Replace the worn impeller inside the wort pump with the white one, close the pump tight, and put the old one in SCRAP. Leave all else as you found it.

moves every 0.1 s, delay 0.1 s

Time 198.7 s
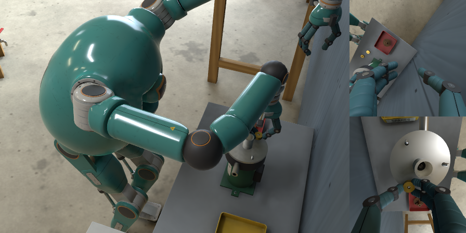C547 R564730449500600499407501537013t500485644i512516646m488513646e515680393 L606682495502600501597498524042t500530645i512471647m488471647e555646545

R500499500501525500500t500527485i500477489m500478490
R500499500501524499500t500530483i500475488m500475488
R500499500500518499500t500531481i500474487m500474487
R501499500500513500500
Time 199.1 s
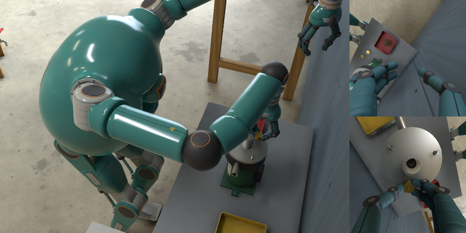C547 R563730448500600500426500568012t500485644i512514646m488513646e515680392 L606683495502600502597498524042t500530645i512471647m488471647e555646545

R501499500500510500500e500495501
R501499500500509499500
R501499501500509499500
R500500500500500500500 L500500500
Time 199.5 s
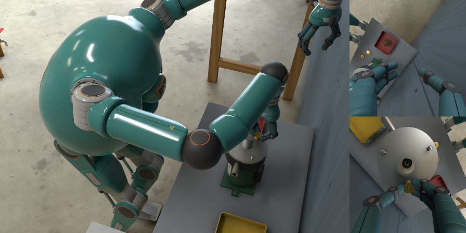C547 R563730448500600500438500578012t500485644i512514646m488513646e515679392 L606683495502600501597498524042t500530645i512471647m488471647e555646545

hold
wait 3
Rt500530483i500475488m500475488
Rt500515493i500487495m500487495
Rt500499500i500500501m500500501
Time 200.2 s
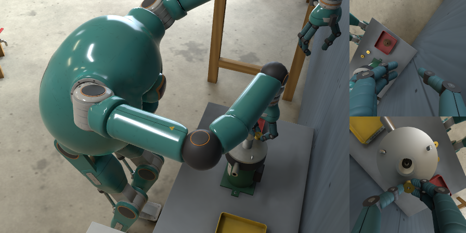C547 R563730448500600500438500578014t500484644i512515647m488514646e515679392 L606683495502600501597498524042t500530645i512471647m488471647e555646545

Rt500498500i500501500m500501500
Rt500498500i500503500m500503500
R500500500t500498499i500504499m500503499
R500498501t500493500i500509499m500509499
R500494501t500492501i500509500m500510500
R500489500t500495501i500506500m500507500
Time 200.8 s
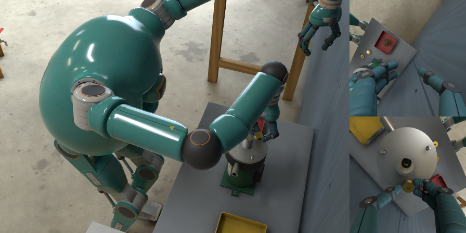C547 R563729448500600500438500578026t500478644i512521646m488520646e515679392 L606683495502600502597498524042t500530645i512471647m488471647e555646545

R500484500i500502501m500502501
R498480500500501500500
R492475502500507500500
R483472503500514500500
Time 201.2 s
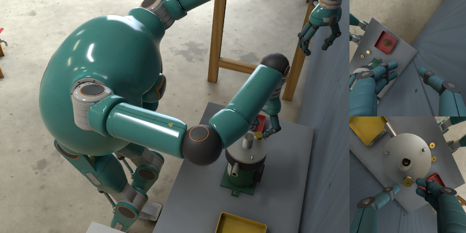C547 R563721448500600500439500580033t500475645i512525647m488525647e515676393 L606683495502600501597498524042t500530645i512471647m488471647e555646545

R470481506500527500500e490483491
R460493508500538500500
R455499509501543500500
R454500509501545500500
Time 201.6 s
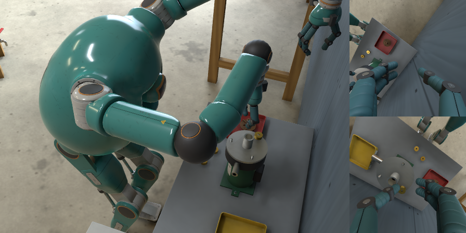C547 R548715451501600500480501598033t500475645i512525647m488524647e511669389 L606683495502600501597498524042t500530645i512471647m488471647e555646545

R457504508501545500500e489489491
R462510507501543500500e490490492
R468520506501534501500
R473531505501525501500
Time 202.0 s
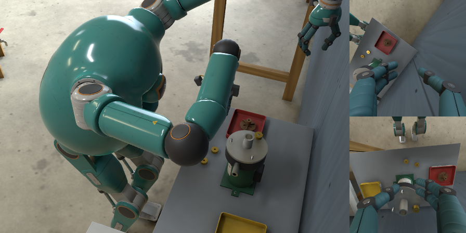C547 R530718454501600500542500591033t500475645i512525647m488524647e506665384 L606683495502600501597498524042t500530645i512471647m488471647e555646545

R483542503500513501500
R492550501
R497554501
R499553500e506529501
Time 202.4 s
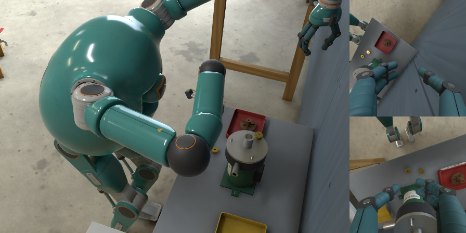C547 R524737455500600499557501582033t500475645i512525647m488524647e507673383 L606683495502600501597498524042t500530645i512471647m488471647e555646545

R500551500e505528502
R500547500e504528502
R500536499
R500525499
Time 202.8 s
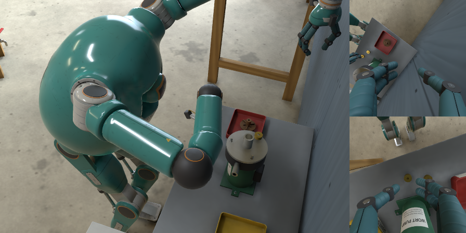C547 R523758455499600500557501582033t500475645i512525647m488524647e510685384 L606683495502600501597498524042t500530645i512471647m488471647e555646545

R500518500
R500514500
R500508500
hold
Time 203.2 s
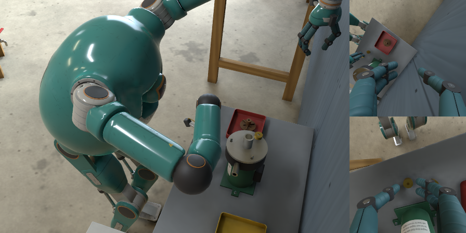C547 R523766455500600500557500582033t500475645i512525647m488524647e510691384 L606683495502600501597498524042t500530645i512471647m488471647e555646545

hold
hold
R500506500
R500512499
R500514499
